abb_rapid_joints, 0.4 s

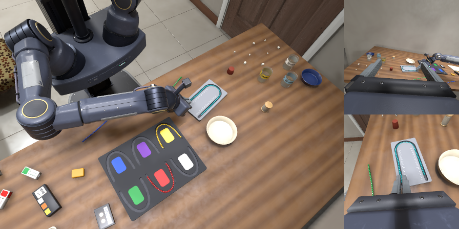R joints 14 78 64 83 118 -47 -32, 521 130 34, 3 67 -74, 100 -5 0, 4. L joints 37 -26 -57 130 60 86 54, 206 405 278, 98 -18 -7, -17 -98 12, 110. Torso joints 420. Camera 777 -225 775, -30 33 -89, 65 75 6
T_ROB_R: MoveAbsJ [14.0,78.0,64.0,82.7,118.1,-46.6,-31.8], vmax, fine, tool0;
T_ROB_R: g_MoveTo 3.8;
T_ROB_L: MoveAbsJ [36.9,-26.2,-56.7,130.3,59.8,86.5,53.7], vmax, fine, tool0;
T_ROB_L: g_MoveTo 110.0;
Set_torso [420.3];

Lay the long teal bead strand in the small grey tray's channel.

T_ROB_R: MoveAbsJ [14.3,78.4,63.7,82.9,117.8,-46.2,-32.0], vmax, fine, tool0;
T_ROB_R: g_MoveTo 0.0;
